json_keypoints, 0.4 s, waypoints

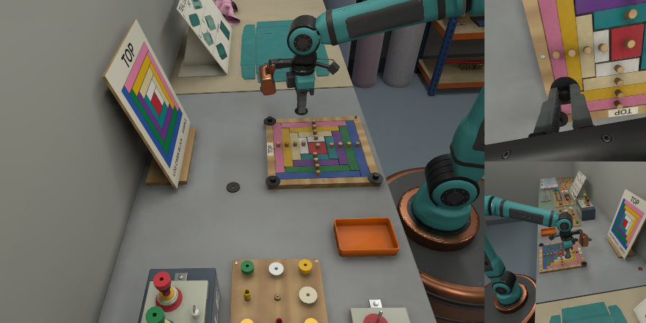R 536 -81 88, 0 0 -100, -8 100 0, 15. Camera 638 907 767, 7 -74 -67, -100 -3 -6
{"arm": {"points": [535.9, -81.0, 208.1, 537.5, -98.1, 88.0, 534.6, -63.4, 88.1]}}

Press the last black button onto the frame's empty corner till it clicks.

{"arm": {"points": [389.6, -106.7, 203.5, 390.1, -116.5, 83.5, 388.5, -96.6, 83.5]}}
